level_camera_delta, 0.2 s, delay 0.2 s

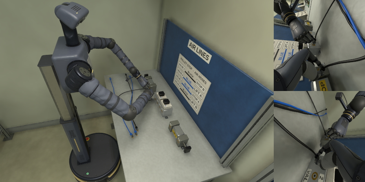R 163 940 1009, 55 82 19, -33 0 95, 3, tips 16 34 124, 17 58 125, 6 45 63, -10 43 56, -22 42 50. L 126 940 1155, 55 81 22, -38 1 92, 6, tips 11 -25 125, 17 -47 124, 6 -45 62, -10 -43 56, -22 -42 51. Base. Camera 1854, 2 64 76, 100 -3 0

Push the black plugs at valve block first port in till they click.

R506499500500501499497t503531487i505471485m500500500r500500500l501499501 L508502503500500500494t507461485i507531481m500500500r500500500l500500500 B500500500
